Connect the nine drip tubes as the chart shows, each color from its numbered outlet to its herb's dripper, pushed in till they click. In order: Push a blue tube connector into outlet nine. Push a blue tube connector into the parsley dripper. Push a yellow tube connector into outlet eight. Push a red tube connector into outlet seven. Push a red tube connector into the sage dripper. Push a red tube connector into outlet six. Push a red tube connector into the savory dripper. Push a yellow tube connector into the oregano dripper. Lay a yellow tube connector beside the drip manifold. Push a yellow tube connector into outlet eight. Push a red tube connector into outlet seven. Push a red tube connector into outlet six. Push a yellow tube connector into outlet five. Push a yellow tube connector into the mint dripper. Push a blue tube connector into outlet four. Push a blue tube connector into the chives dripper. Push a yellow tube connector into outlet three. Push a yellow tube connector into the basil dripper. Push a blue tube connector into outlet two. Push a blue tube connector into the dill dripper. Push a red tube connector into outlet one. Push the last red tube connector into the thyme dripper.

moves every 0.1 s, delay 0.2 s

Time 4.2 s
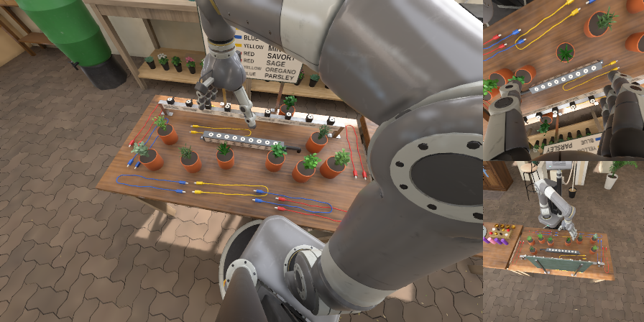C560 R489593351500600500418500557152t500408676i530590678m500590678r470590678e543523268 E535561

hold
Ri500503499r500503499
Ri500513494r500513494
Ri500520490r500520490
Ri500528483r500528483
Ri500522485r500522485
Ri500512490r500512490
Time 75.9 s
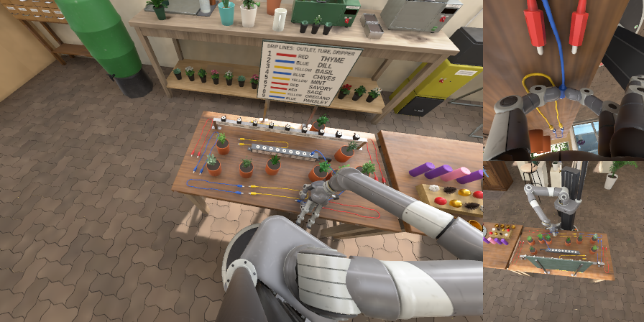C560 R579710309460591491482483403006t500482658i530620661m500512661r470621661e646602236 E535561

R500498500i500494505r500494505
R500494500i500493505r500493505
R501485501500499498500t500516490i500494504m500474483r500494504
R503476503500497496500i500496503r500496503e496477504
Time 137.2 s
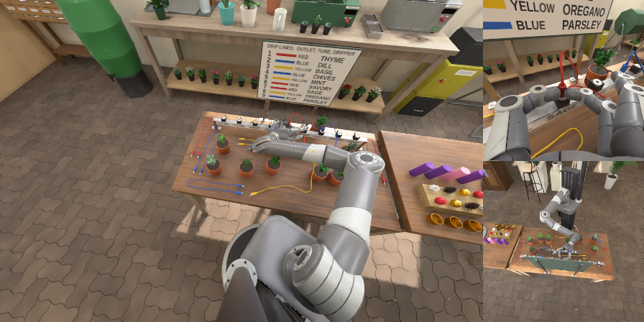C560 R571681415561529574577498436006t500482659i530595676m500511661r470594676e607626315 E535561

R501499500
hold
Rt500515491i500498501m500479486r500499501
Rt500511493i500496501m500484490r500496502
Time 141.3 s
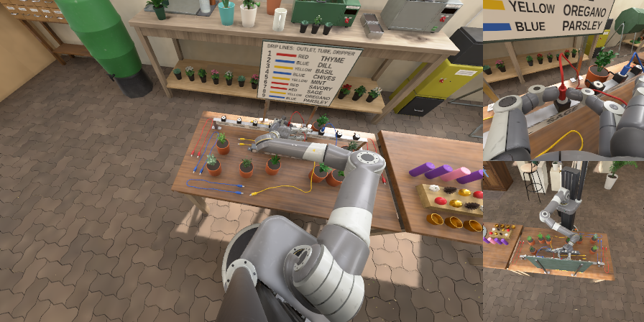C560 R571680416561530573577498436010t500481658i530625657m500514661r470621660e607625315 E535561

Rt500516491i500493506m500475484r500494505
Ri500492506r500492506
Ri500492506r500491507
Ri500492506r500493505
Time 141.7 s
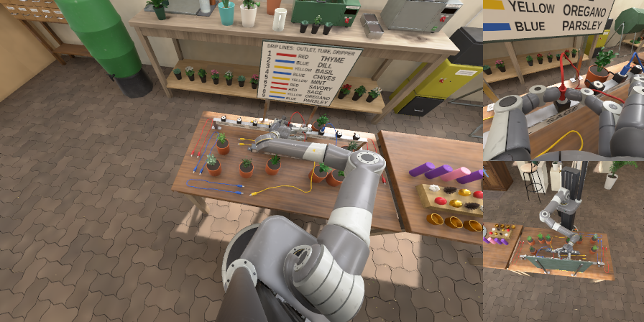C560 R571680416561530573577498436007t500482657i530619662m500512660r470618663e607625315 E535561

Ri500492505m500475484r500492505
Ri500492505r500495503
Rt500515492i500492505r500495503
Ri500492505r500494503
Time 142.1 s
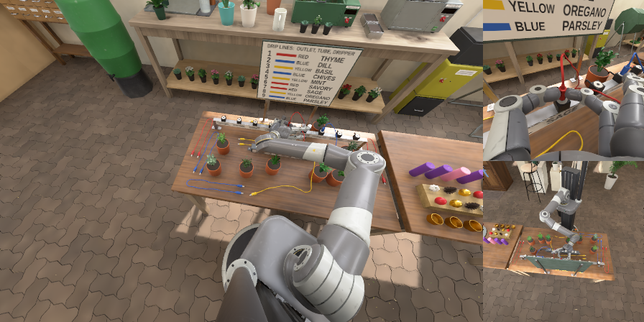C560 R571680416561530573577498436006t500483657i530609669m500512660r470608670e607625315 E535561

R500501500t500515491i500492504r500494503
R500503500
R500506500r500495503
R500509500i500496501r500495502
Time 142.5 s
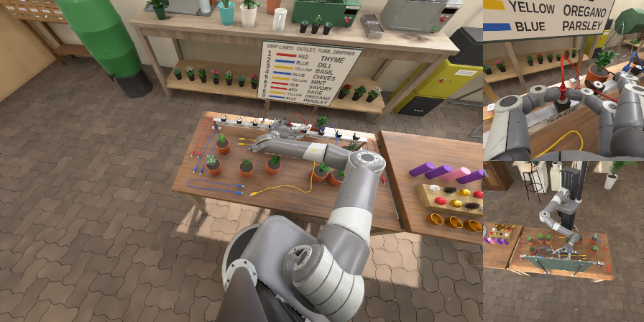C560 R571680416561530573577498436006t500483658i530598675m500512661r470601673e607625315 E535561

R500511500
R500512500
R499512499r500498501
R499511499
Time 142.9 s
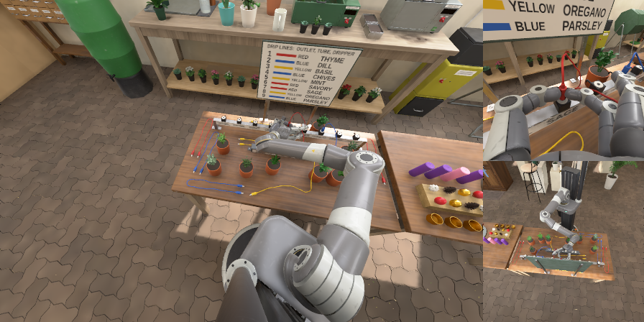C560 R572680416561529574577498436006t500483657i530594676m500512660r470596676e607626316 E535561

R500507500
R500504500
R500503500
hold
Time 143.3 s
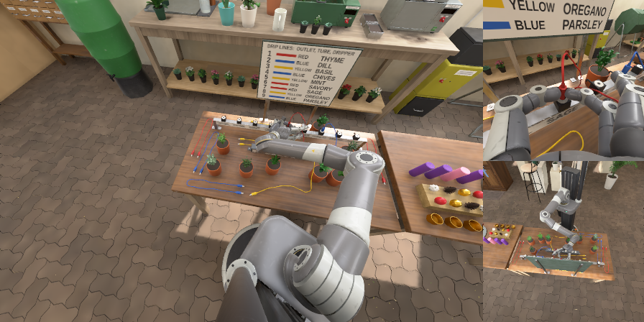C560 R571681416561529573577498436006t500483657i530594676m500512661r470595676e607625315 E535561

hold
Rt500508496m500486493
Rt500499500m500499500
Rt500498500m500501500
Rt500497500m500503500
Rt500496500m500504500
Rt500491501i500509496m500509499r500509496
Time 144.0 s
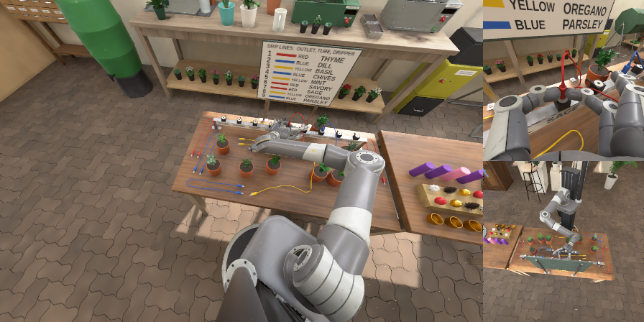C560 R571681416561530573577498436008t500482657i530594676m500513661r470595676e607625315 E535561

Rt500493500i500519490m500510499r500517491
Rt500496500i500518490m500506499r500519489
Ri500516490m500502500r500515490
Rt500501500i500513491r500512491
